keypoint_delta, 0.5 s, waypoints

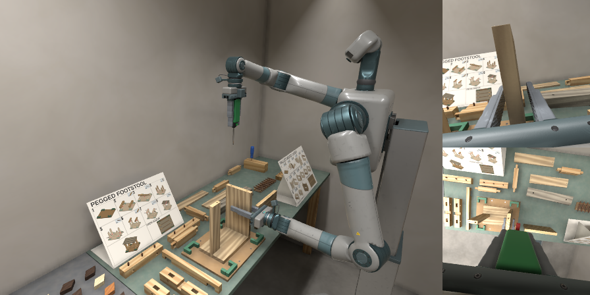R 61 253 1164, -1 100 0, 61 1 79, 42. L 79 656 1100, -80 0 60, 60 0 80, 44. Base. Camera 823, 0 31 95, 100 -1 0

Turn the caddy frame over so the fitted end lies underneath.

R501499500505500508493500492 L613486403497500497498500496 B500500500
